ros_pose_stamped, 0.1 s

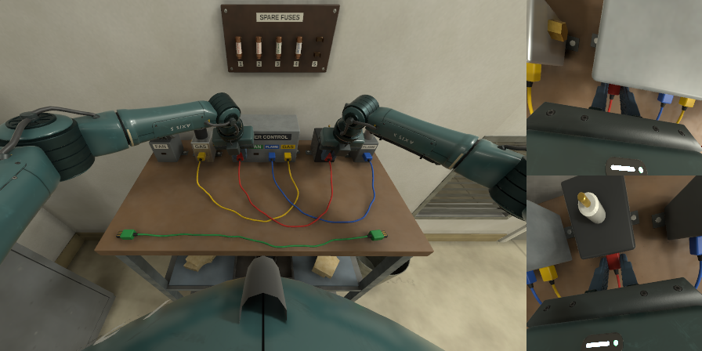R 615 -213 48, 36 5 -93, 0 -100 -5, 21. L 618 76 50, 36 -7 -93, -1 -100 7, 21. Base. Head 0 46. Camera 111 0 474, 70 0 -72, 0 -100 0
right_pose: {position: {x: 0.6147, y: -0.2126, z: 0.0482}, orientation: {x: -0.982, y: 0.003, z: -0.185, w: 0.027}}
right_gripper: {position: 0.0210}
left_pose: {position: {x: 0.6176, y: 0.0760, z: 0.0499}, orientation: {x: 0.983, y: -0.001, z: 0.181, w: 0.035}}
left_gripper: {position: 0.0211}
base: {forward: 0.0000, left: 0.0000, turn_left: 0.000}
head: {pan: 0.000, tilt: 0.798}

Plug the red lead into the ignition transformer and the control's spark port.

right_pose: {position: {x: 0.6125, y: -0.2126, z: 0.0482}, orientation: {x: -0.982, y: 0.003, z: -0.185, w: 0.027}}
right_gripper: {position: 0.0000}
left_pose: {position: {x: 0.6158, y: 0.0760, z: 0.0501}, orientation: {x: 0.983, y: -0.001, z: 0.180, w: 0.034}}
left_gripper: {position: 0.0001}
